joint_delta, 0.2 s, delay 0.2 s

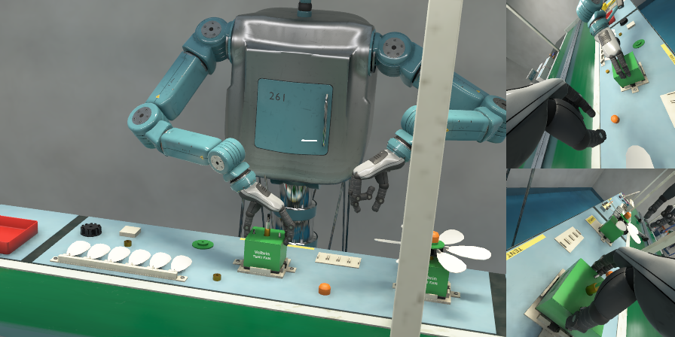R joints 47 27 -70 100 64 -58 -30, 369 -3 82, 1 0 -100, -1 100 0, 83, tips 15 -1 124, 21 97 125, 4 97 125. L joints 35 63 -38 119 80 -62 -21, 407 231 204, 1 0 -100, -47 88 0, 16, tips 15 -25 124, 16 -68 125, 7 -44 74. Torso joints 349. Base. Camera 2046 339 810, -93 -21 -31, -24 97 5

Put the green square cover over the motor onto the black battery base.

R502498498501495496505499t500500500i500501500m500501500 L500500500500500500500499t500500500i500500500m500500500
